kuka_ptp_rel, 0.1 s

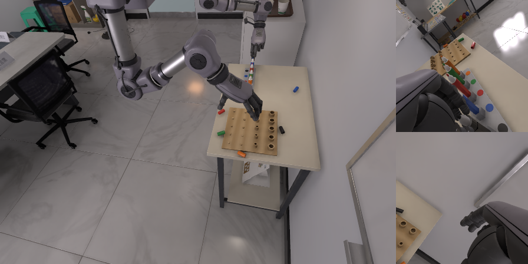R joints -11 4 136 2 -88 3, 380 -280 357, 0 0 -100, 100 0 0, 96, tips 15 -12 123, 26 105 124, 5 106 125, -16 106 122, -40 102 103. L joints 16 28 58 62 -89 -109, 401 421 134, 0 1 -100, 0 100 1, 17, tips 15 -30 124, 22 -62 125, 5 -62 126, -12 -42 57, -27 -39 52. Torso joints 668. Base. Camera 414 -779 849, -22 60 -77, 97 23 -10

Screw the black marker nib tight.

L: PTP_REL {A1 -5.48, A2 1.26, A3 6.22, A4 1.05, A5 9.12, A6 12.75}
L: GRIP(19.3)
L: SET_thumb({thumb_x 1.0, thumb_y -1.4, thumb_z 0.0})
L: SET_ring({ring_x 0.0, ring_y 0.3, ring_z 2.2})
L: SET_little({little_x 0.1, little_y 0.3, little_z 1.0})
